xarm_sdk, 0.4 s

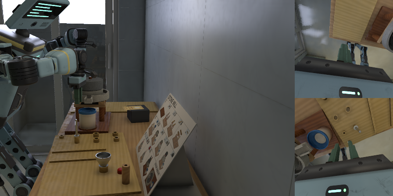R 409 -273 998, -1 0 -100, -20 -98 1, 28. L 372 315 1082, 1 1 -100, -2 -100 -1, 0. Base. Camera 568 -1648 1358, 12 96 -24, 99 -12 3
right.set_servo_cartesian([408.8, -273.5, 997.6, 179.7, 0.5, -11.7])
right.set_gripper_position(213)
left.set_servo_cartesian([372.0, 315.4, 1081.7, -179.4, -0.5, -0.9])
left.set_gripper_position(0)
base.move(0.0, 0.0, 0.0)

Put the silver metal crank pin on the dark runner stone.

right.set_servo_cartesian([400.0, -337.4, 960.5, 179.7, 0.6, -14.4])
left.set_servo_cartesian([371.8, 315.4, 1081.7, -179.3, -0.5, -0.9])
base.move(0.0, 0.1, 0.0)
